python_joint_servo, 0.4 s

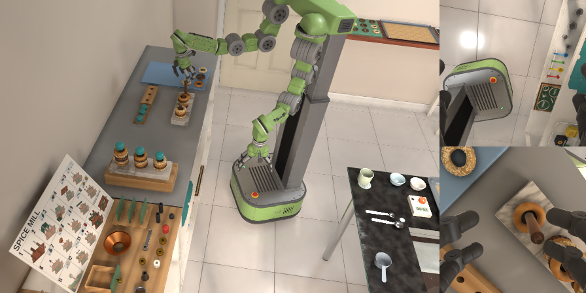R joints -3 12 62 34 106 158 -6, 557 -192 140, -13 -9 -99, -48 87 -1, 61, tips 18 -38 140, 18 39 140, -18 39 140, -18 -39 140. L joints 44 -23 66 67 125 142 -113, 350 457 63, 0 0 -100, 97 -23 0, 126, tips 18 74 147, 18 -74 147, -18 -74 147, -18 74 147. Torso joints 773. Base. Camera 878 1526 1311, -22 -68 -70, -97 25 7
right.servo_j([-0.055, 0.213, 1.089, 0.598, 1.853, 2.756, -0.112])
right.gripper.move(0.061)
right.move_thumb(0.018, -0.038, 0.140)
right.move_index(0.018, 0.039, 0.140)
right.move_middle(-0.018, 0.039, 0.140)
right.move_ring(-0.018, -0.039, 0.140)
left.servo_j([0.770, -0.403, 1.147, 1.174, 2.174, 2.481, -1.969])
left.gripper.move(0.126)
left.move_thumb(0.018, 0.074, 0.147)
left.move_index(0.018, -0.074, 0.147)
left.move_middle(-0.018, -0.074, 0.147)
left.move_ring(-0.018, 0.074, 0.147)
torso.move(0.773)
base.move(0.000, 0.000, 0.000)

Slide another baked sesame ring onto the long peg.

right.servo_j([0.167, 0.047, 0.980, 0.920, 2.026, 2.618, -0.035])
right.gripper.move(0.062)
right.move_thumb(0.018, -0.039, 0.139)
left.servo_j([0.768, -0.401, 1.146, 1.174, 2.174, 2.479, -1.967])
